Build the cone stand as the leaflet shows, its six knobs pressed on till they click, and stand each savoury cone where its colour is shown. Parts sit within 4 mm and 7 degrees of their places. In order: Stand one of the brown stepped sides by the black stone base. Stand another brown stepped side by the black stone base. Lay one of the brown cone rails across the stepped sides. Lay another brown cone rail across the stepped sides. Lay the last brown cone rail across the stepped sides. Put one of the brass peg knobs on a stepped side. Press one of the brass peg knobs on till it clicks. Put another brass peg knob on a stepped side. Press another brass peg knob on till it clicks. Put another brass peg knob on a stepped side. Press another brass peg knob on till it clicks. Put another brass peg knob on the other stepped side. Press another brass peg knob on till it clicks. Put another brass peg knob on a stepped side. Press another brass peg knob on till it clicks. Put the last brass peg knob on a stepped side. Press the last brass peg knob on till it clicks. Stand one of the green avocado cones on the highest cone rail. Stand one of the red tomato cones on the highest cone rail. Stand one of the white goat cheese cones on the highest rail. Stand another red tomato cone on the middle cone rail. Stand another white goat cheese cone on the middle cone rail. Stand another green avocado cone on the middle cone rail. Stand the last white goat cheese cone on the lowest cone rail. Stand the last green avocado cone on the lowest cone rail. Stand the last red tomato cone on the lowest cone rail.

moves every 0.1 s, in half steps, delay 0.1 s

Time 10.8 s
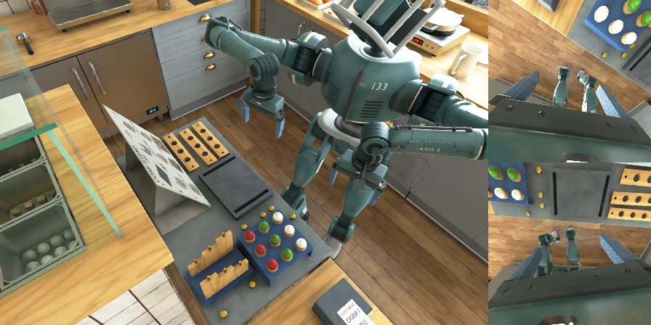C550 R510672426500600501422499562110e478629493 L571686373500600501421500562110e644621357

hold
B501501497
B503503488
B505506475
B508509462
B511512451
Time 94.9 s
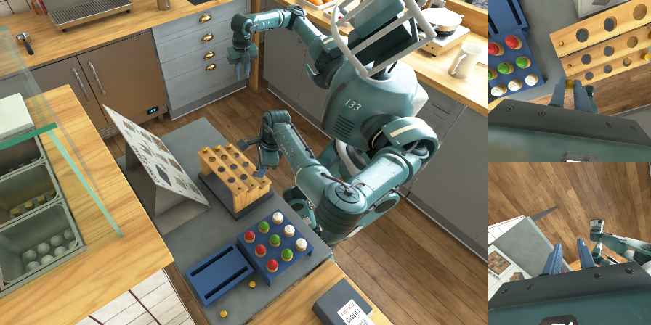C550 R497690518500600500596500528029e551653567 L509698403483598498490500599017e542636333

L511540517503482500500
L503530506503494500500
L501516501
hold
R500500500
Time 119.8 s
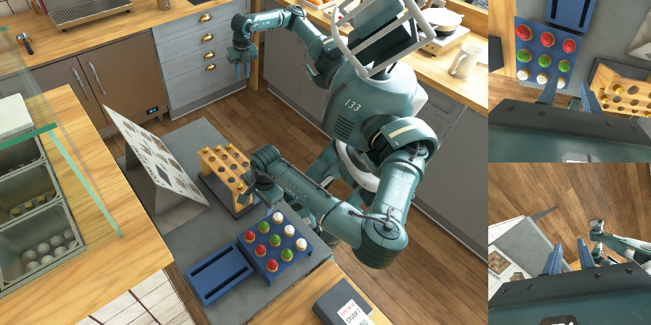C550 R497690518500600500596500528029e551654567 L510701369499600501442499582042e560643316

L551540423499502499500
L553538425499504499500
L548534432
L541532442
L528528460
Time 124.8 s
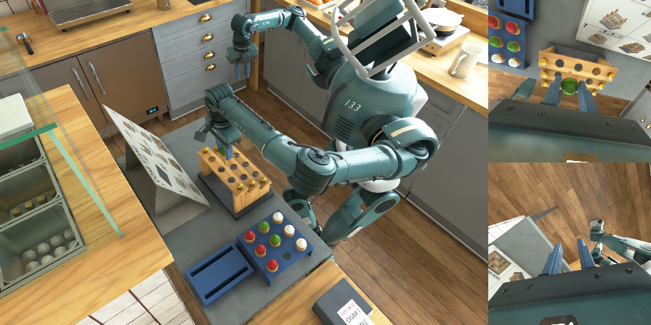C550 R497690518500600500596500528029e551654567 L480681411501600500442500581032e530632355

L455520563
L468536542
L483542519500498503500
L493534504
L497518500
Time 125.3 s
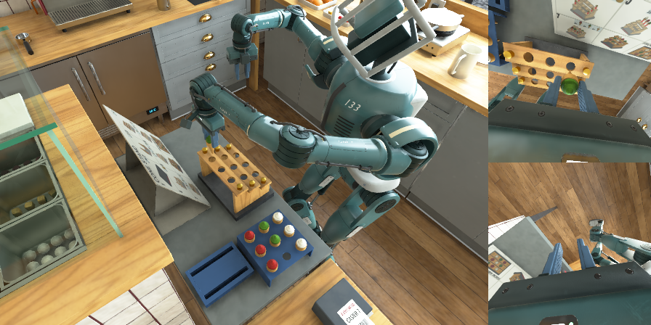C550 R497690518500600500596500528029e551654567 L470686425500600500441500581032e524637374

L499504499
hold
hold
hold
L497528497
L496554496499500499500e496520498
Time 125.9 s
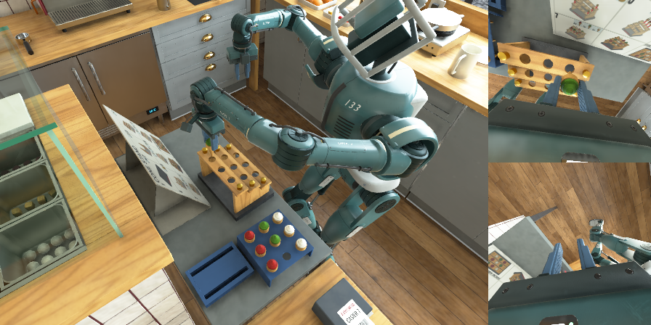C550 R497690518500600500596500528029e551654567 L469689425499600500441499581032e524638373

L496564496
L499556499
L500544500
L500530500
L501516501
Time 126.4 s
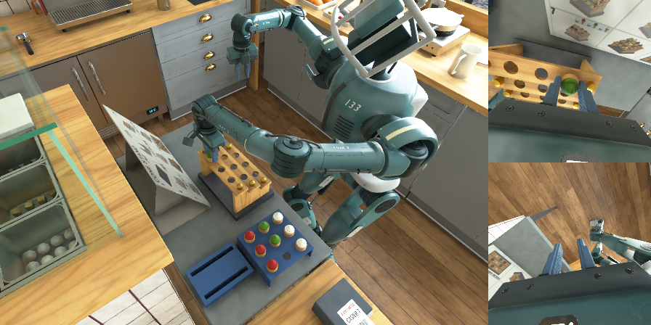C550 R497690518500600500596500528029e551654567 L469703424500600500441500581032e523644373

L500506500
hold
hold
L500502500500500500510
hold
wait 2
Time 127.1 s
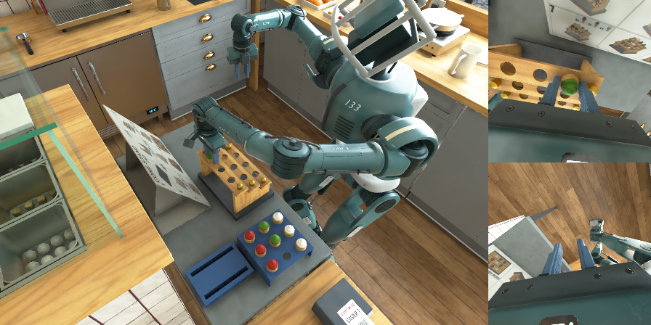C550 R497690518500600500596500528029e551654567 L469705425500600499441501581041e523645372

L500486500
L500462500
L502442496
L504434490
L513448476e509464478
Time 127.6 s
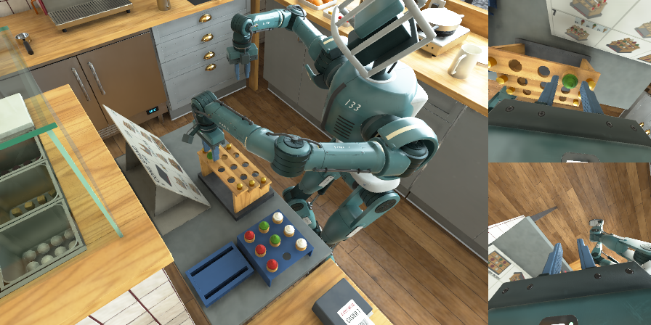C550 R497690518500600500596500528029e551654567 L469698424500600500441500581042e523642372

L522476457500502500500
L533500436
L540514420
L546522412
L548526408501502499500
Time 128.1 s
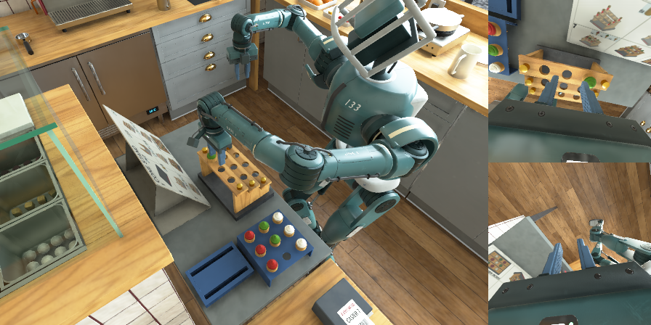C550 R497690518500600500596500528029e551654567 L476692411500600500442500581042e528638356

L548526408e547504411
L546526409499502499500
L546524409
L546526409
L548526408500502500500
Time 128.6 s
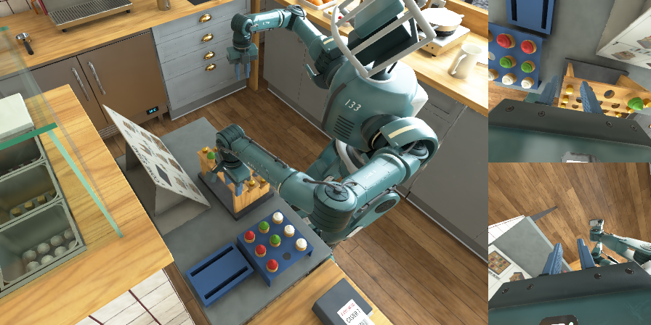C550 R497690518500600500596500528029e551654567 L489699386500600500443500582042e541640332

L548526408
L547524411e572512442
L546524409499502499500e573512449
L546524409e578516454
L548526408e577522459
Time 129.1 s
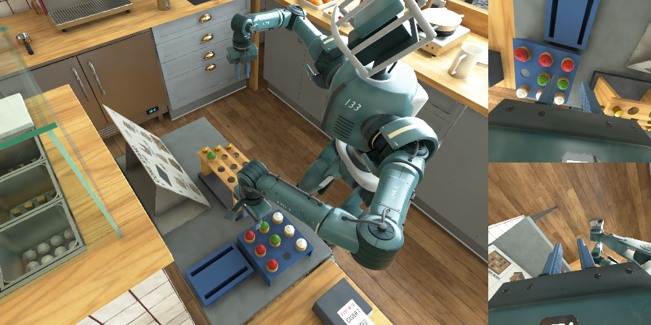C550 R497690518500600500596500528029e551653567 L501706361499600500444500583042e561645315

L545524413e576518467
L542522422500502500500
L531520440
L521520461
L509518480499500499500
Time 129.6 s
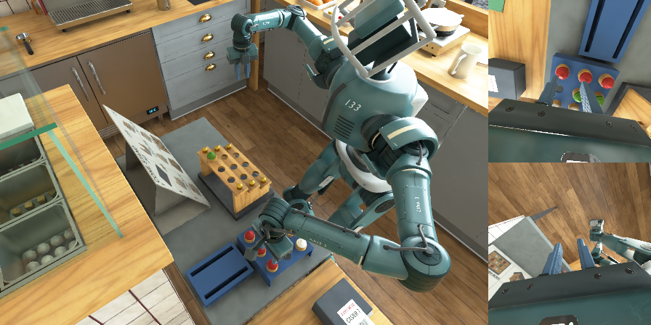C550 R497690518500600500596500528029e551654567 L513712340499600500445499584042e580650306

L503510494
hold
L500500500
hold
hold
L501514501
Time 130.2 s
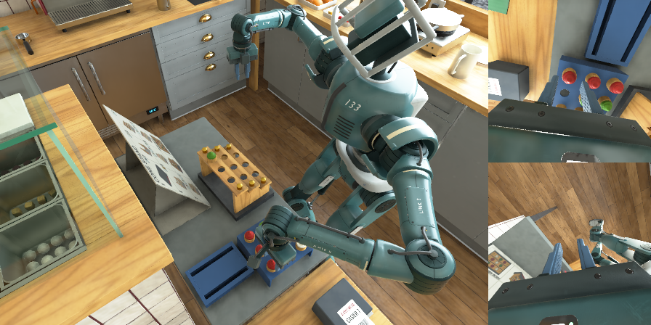C550 R497690518500600500596500528029e551654567 L514715337500600500445500584042e582651306

L503530503
L504538502
L503538500
L500532500
L500524500
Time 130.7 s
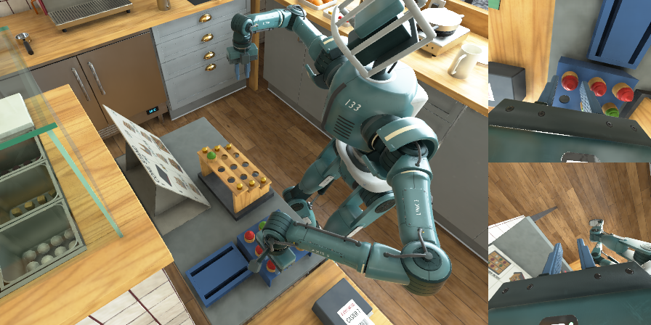C550 R497690518500600500596500528029e551654567 L514723337500600500445500584042e581653306

L500512500
hold
hold
L500500500500500500489
hold
hold
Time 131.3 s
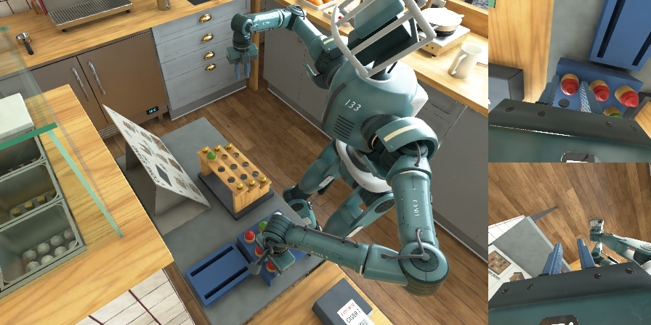C550 R497690518500600500596500528029e551654567 L514725337500600500445500584036e581654306

hold
L500496500
L500476500
L500450500
L500420500e510474499
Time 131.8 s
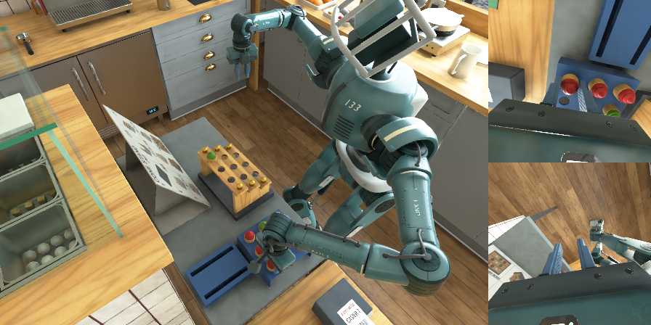C550 R497690518500600500596500528029e551654567 L514722337500600500445500584032e581653306

L498402504e504466502
L492398518
L485410534
L472434557501498499500
L460460580
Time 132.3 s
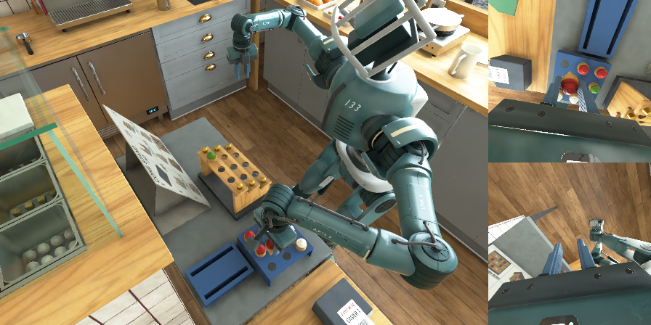C550 R497690518500600500596500528029e551654567 L512697342499600500445500583032e580646306

L454476594
L452480598500498500500e414472546
L452482601e417472552
L452482601e422472557
L452482601500498500500
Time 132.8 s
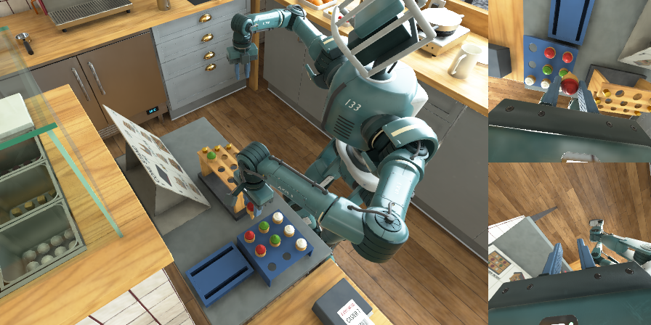C550 R497689518500600500596500528029e551653567 L500691368500600500444500583032e559639317

L452482598
L452482598501498501500
L452482598501498501500
L454482599e443484588
L454482596501498501500e451484591
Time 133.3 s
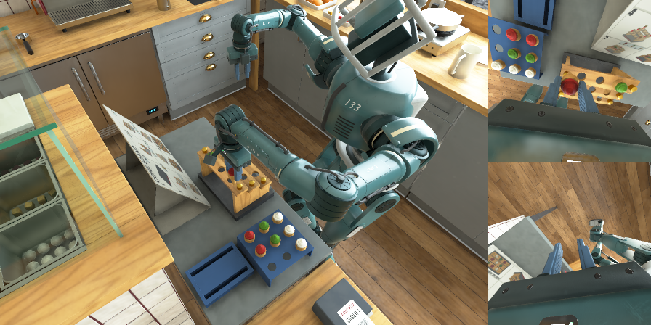C550 R497690518500600500596500528029e551654567 L487686395501600500442501581032e539634337

L458488584
L467500567
L479518542
L490532521
L496524507
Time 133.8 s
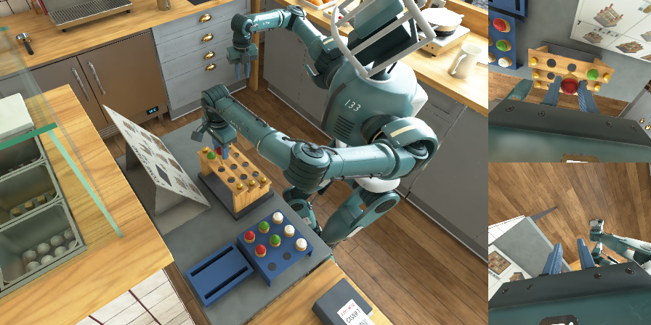C550 R497690518500600500596500528029e551654567 L478686413500600500441500581032e529633357

hold
hold
hold
hold
L497528500
L494556500
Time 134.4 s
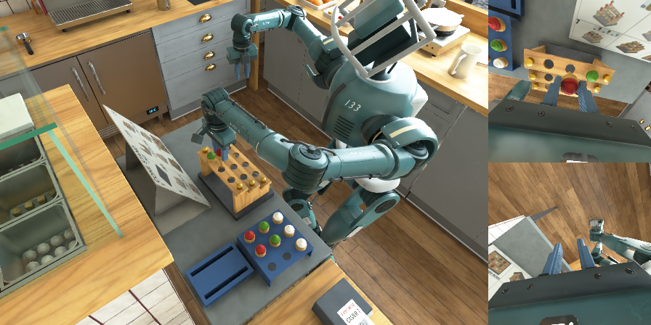C550 R497690518500600500596500528029e551654567 L478689414500600500441500581032e528635357

L496564498e492528500
L499556499e494520500
L500544500
L500532500
L500516500
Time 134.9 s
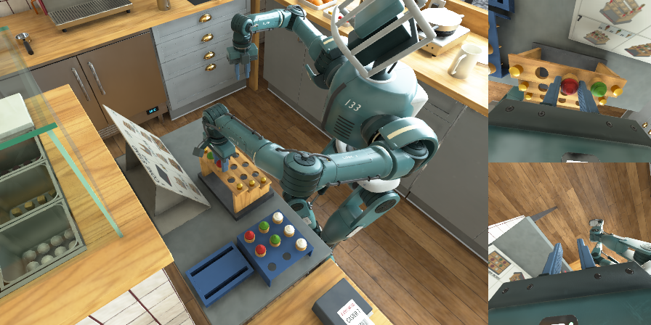C550 R497690518500600500596500528029e551654567 L477703414500600500441500581032e527641357

hold
hold
L500502500499500499510
hold
hold
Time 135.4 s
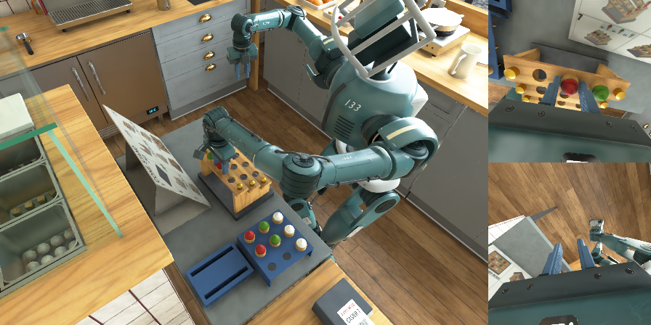C550 R497690518500600500596500528029e551654567 L477705414500600500441500581040e527642357

L500498500
L500486500
L500464500
L503444497
L507434493
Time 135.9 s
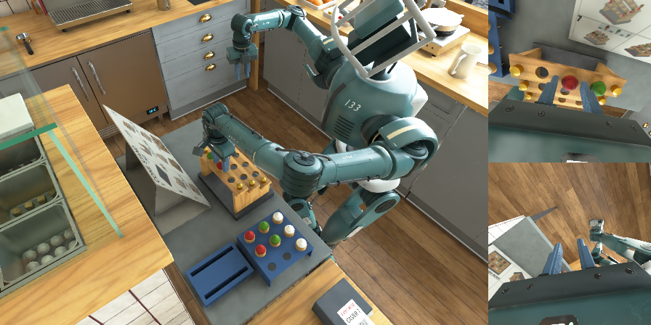C550 R497690518500600500596500528029e551654567 L477700414500600500441500581042e527641357

L519448482
L533476465e524478455
L549502447
L561518436500502500500
L568526432
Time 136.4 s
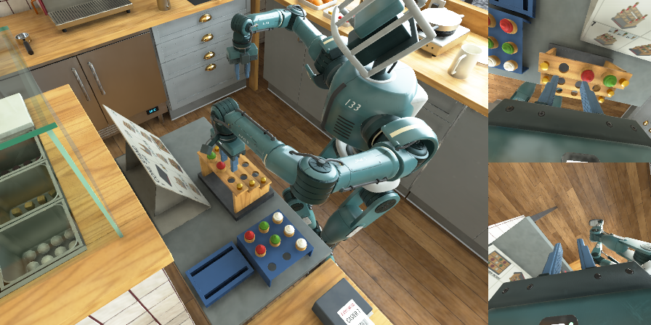C550 R497690518500600500596500528029e551654567 L486692404500600500441500581042e532635348

L571528430
L571530430e558508425
L571530427500502500500
L571528427
L571528427499502499500
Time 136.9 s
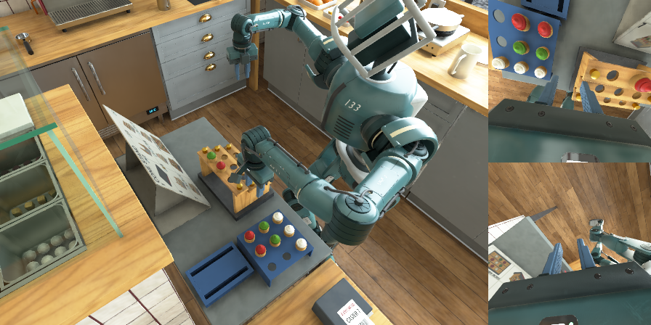C550 R497690518500600500596500528029e551654567 L505700385499600500443499582042e547638326

L571530430
L571530430
L571528427500502497500
L571528427e602526456
L568526432500502500500e600524469
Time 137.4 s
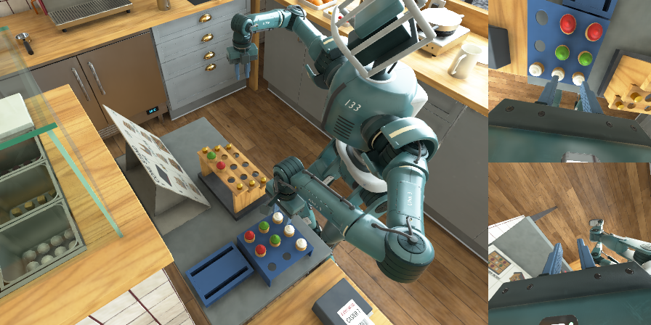C550 R497690518500600500596500528029e551654567 L525708365500600500444500583042e571645310

L561524439
L546524453
L529524470499500499500
L514518486
L504508496
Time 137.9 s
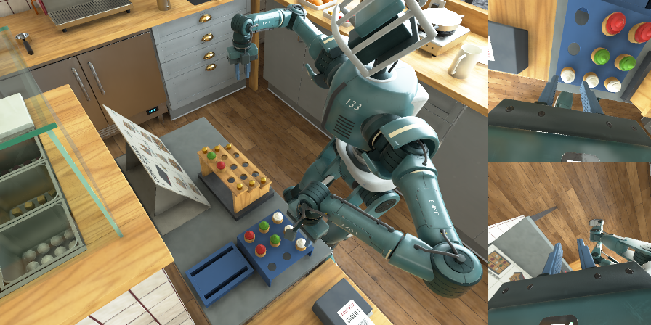C550 R497690518500600500596500528029e551653567 L537714353500600500445500583042e593651304

hold
hold
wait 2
L500514500
L501530501
L501538501
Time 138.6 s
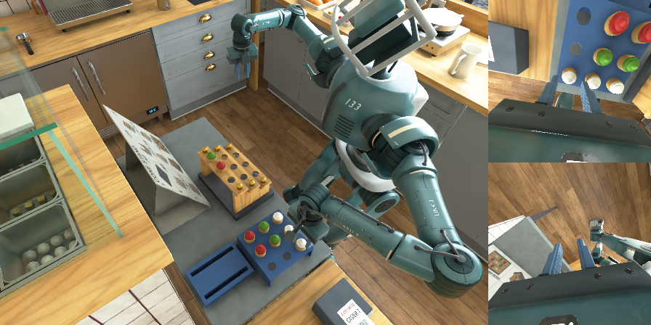C550 R497690518500600500596500528029e551653567 L537716353500600500445500583042e594652304

L501540501
L500532500500502500500
L500522500
L500512500
hold
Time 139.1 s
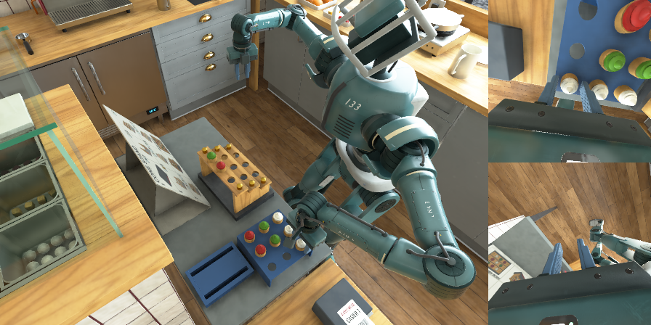C550 R497690518500600500596500528029e551653567 L538725353500600500445500584042e592654304

hold
hold
L500500500500500500489
hold
hold
hold
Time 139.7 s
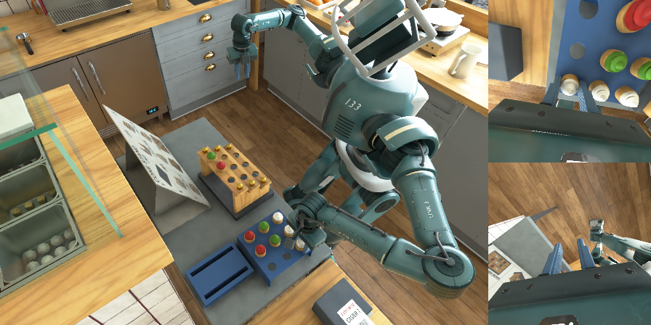C550 R497690518500600500596500528029e551653567 L538725353500600500445500584032e592654304

L500486500
L500464500
L500438500
L501414501
L491404511
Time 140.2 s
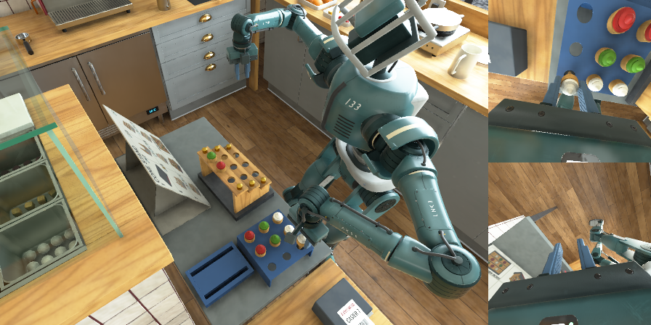C550 R497690518500600500596500528029e551653567 L538716353500600500445500584032e594653304

L474410525500498500500e460460507
L457428541
L439448558
L428466569501498499500
L425474572
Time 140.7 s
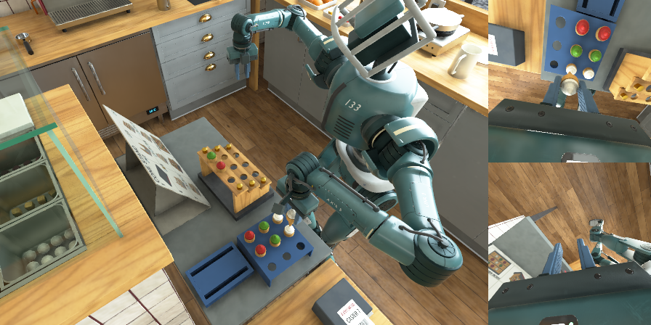C550 R497690518500600500596500528029e551654567 L527696363500600500444500583032e581643307

L423474573500498500500
L423474573e408466560
L425474575501498501500e416468566
L423474573
L423476573501498501500
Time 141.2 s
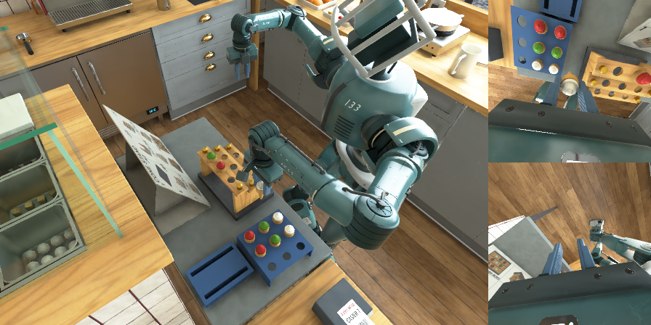C550 R497690518500600500596500528029e551654567 L506689383501600500443501582032e554634322

L425476572
L430480566500498500500
L441488557
L458506537500498503500
L477528519e485508519
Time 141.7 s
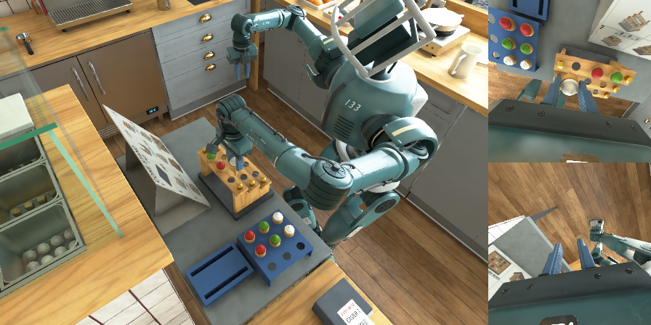C550 R497690518500600500596500528029e551654567 L488684401501600500441501581032e537631342

L490530507e493508507
L496516501e497504503
hold
hold
hold
hold
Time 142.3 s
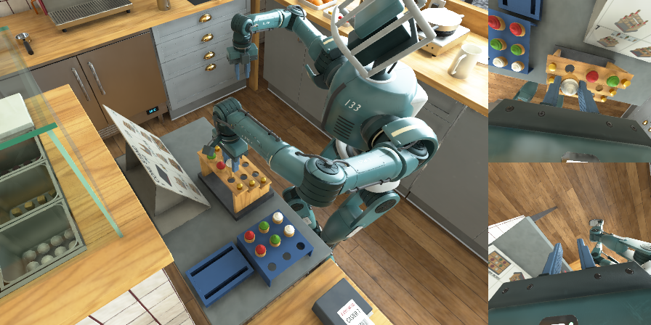C550 R497690518500600500596500528029e551654567 L486689402500600500441500581032e535633345

L499526499
L497554497500500497500
L497564497
L497556500
L500544500
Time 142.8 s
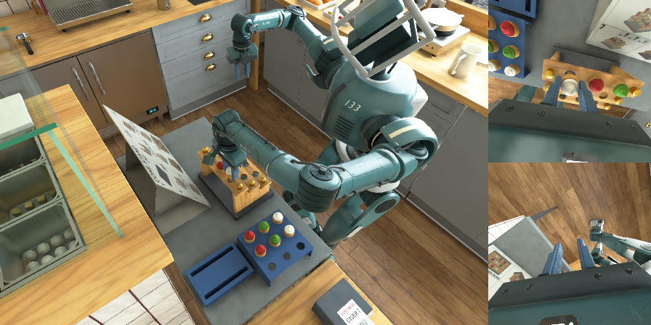C550 R497690518500600500596500528029e551654567 L486699402501600500441501581032e533637345

L500530500
L500516500
hold
hold
L500500500500500500510
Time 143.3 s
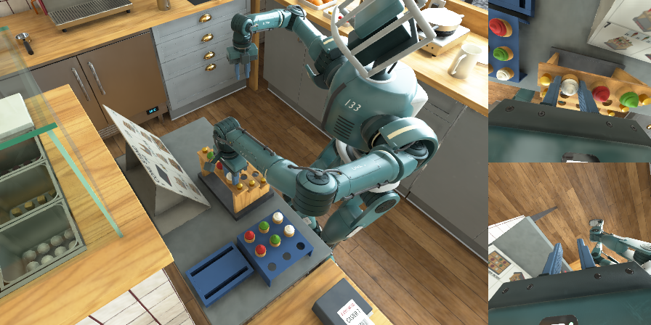C550 R497690518500600500596500528029e551654567 L486705402501600500441501581032e532641344

hold
hold
hold
L500496500
L500478500
L500456500e506476500
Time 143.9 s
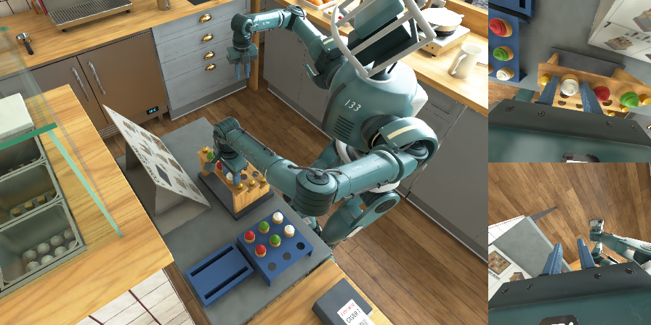C550 R497690518500600500596500528029e551654567 L486705402501600500441501581042e533641344

L502442496e510466499
L505440487
L512462469
L520492451500502500500
L527516433
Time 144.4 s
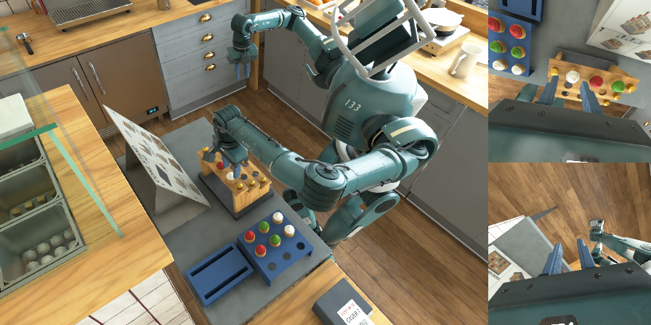C550 R497690518500600500596500528029e551654567 L487692399501600500441501581042e536635342

L530532422500502500500
L533538416500502500500e551516435
L535540415500502500500
L535538415500502500500
L533540413500502500500
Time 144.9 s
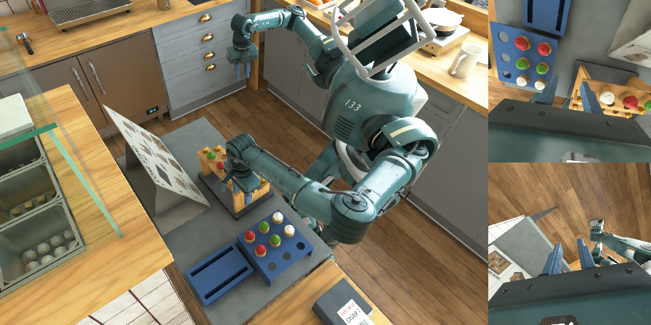C550 R497690518500600500596500528029e551653567 L495699378500600500443500582042e548639325

L533538413500502500500
L533538416499502499500e562518458
L532534423499502499500
L526528434499502501500
L518528455
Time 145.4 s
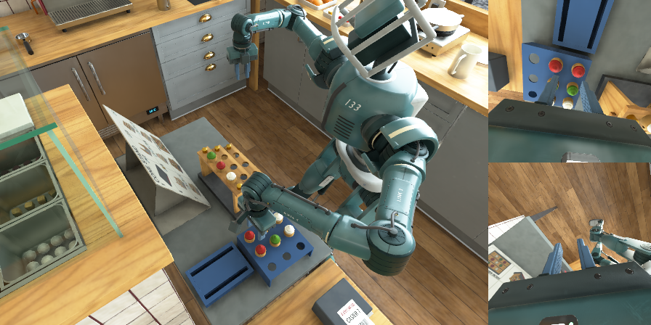C550 R497690518500600500596500528029e551653567 L504710355500600500444500583042e565645312

L510526476
L503516492
L500504497
hold
hold
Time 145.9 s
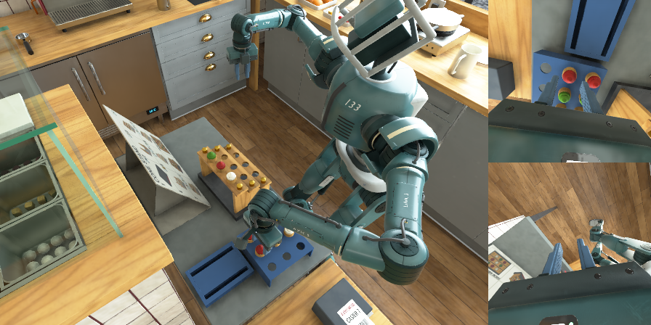C550 R497690518500600500596500528029e551653567 L507715349500600500445500583042e570648310

hold
L500514500
L501530501
L501540501
L500540500
L500532500
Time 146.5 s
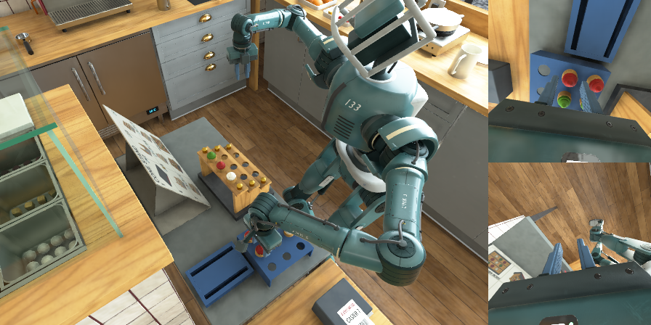C550 R497690518500600500596500528029e551653567 L507720349500600500445500583042e569650310

L500522500
L500512500
hold
hold
hold
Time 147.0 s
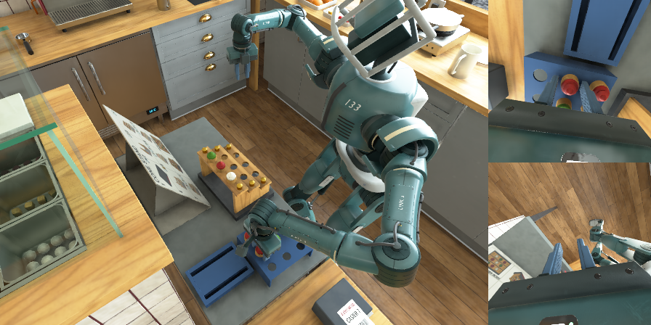C550 R497690518500600500596500528029e551653567 L507725349500600500445500583042e568652310

L500500500500502500489
hold
hold
hold
L500486500
L500464500e503482500
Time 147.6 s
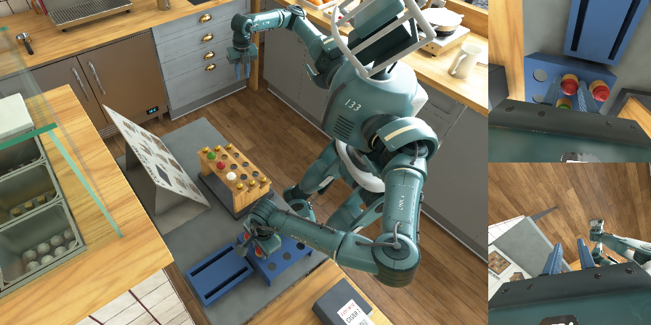C550 R497690518500600500596500528029e551653567 L507725349500600500445500584032e568652310

L500434500e506472500
L501410501e508468500
L501398504e511464500
L500396508
L498410527501498499500
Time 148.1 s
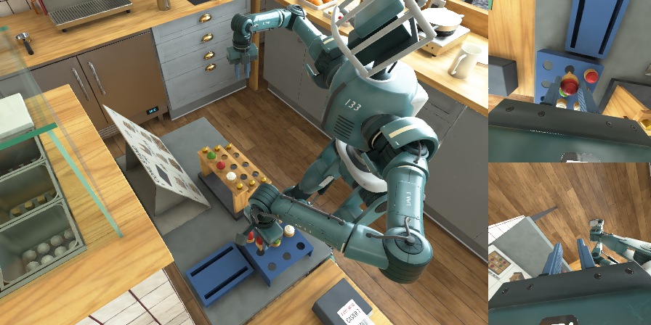C550 R497690518500600500596500528029e551653567 L507707349499600500445500584032e571645310

L496432554
L494456580
L493478597e444470537
L490490606500498500500
L489492610
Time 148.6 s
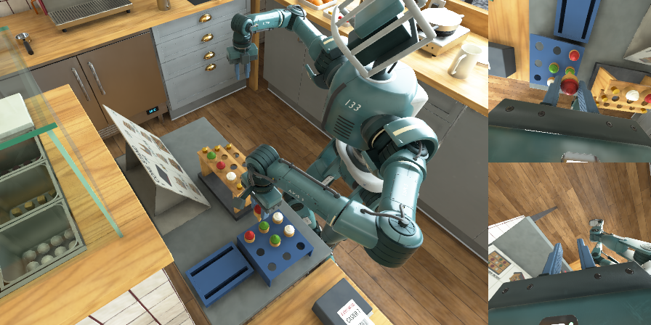C550 R497690518500600500596500528029e551654567 L506690365500600500445500583032e562637316

L483494610500498500500
L478494607
L469492607e434480576
L462492605501498501500e439482583
L455492601e443488588
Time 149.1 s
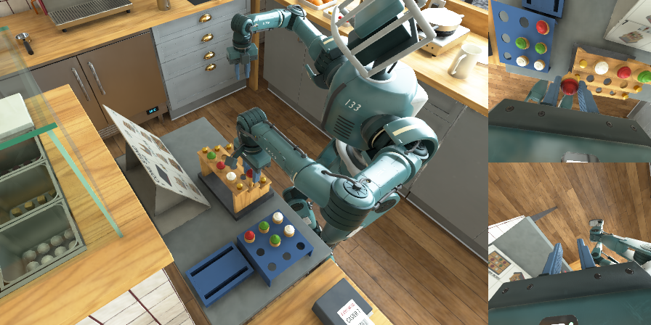C550 R497690518500600500596500528029e551654567 L500688395500600500443501582032e543631333

L449492598500498500500e447496592
L445492593e452500595
L444494589501498501500e459504597
L447504581e468512591
L454520568e474520580
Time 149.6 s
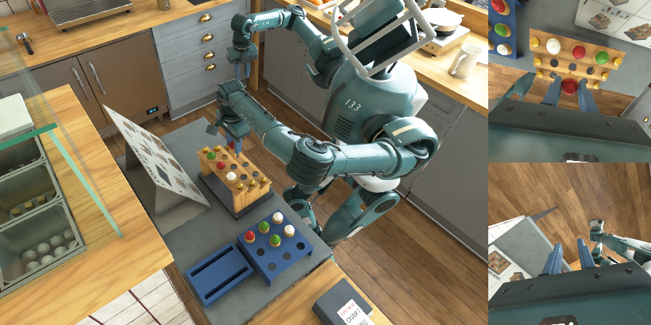C550 R497690518500600500596500528029e551653567 L487686421501600499442501581032e529630359

L468534547e482524556
L482542522e488524525
L493536504e493516507
L497518500e497508500
hold
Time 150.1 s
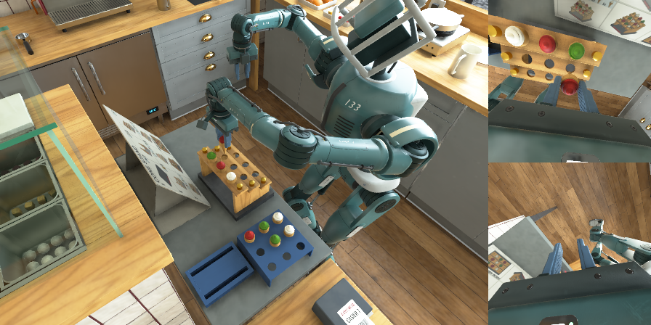C550 R497689518500600500596500528029e551653567 L480694432500600500441500581032e525635372

hold
hold
hold
L499526499
L496554498501500499500
L496564498
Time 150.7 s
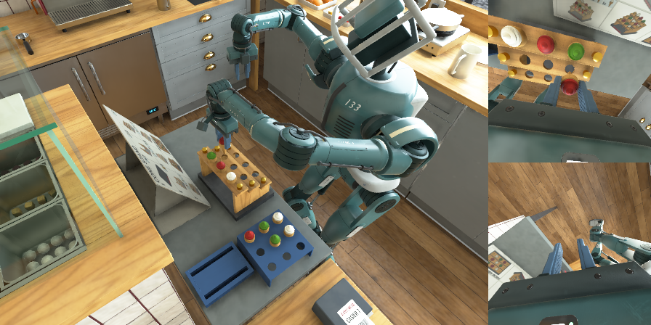C550 R497690518500600500596500528029e551653567 L480697432500600500441500581032e525637372

L497558500
L501544501
L501530501
L500516500
hold
